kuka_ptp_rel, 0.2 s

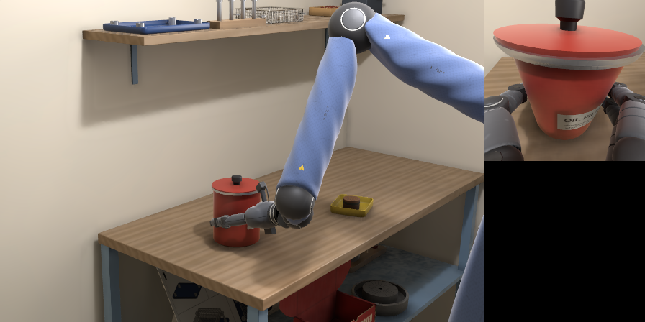R joints 120 -12 -143 114 -79 -43 -32, 841 -8 67, 92 -21 -34, -23 -97 0, 120, tips 0 -70 177, 15 73 178, -15 73 178. Torso joints 599. Base. Camera -292 1250 708, 64 -72 -27, -74 -67 1

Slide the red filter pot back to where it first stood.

PTP_REL {A1 -0.71, A2 0.41, A3 -0.37, A4 -4.47, A5 2.11, A6 1.99, A7 -3.81}
GRIP(105.1)
SET_torso({t1 0.8})
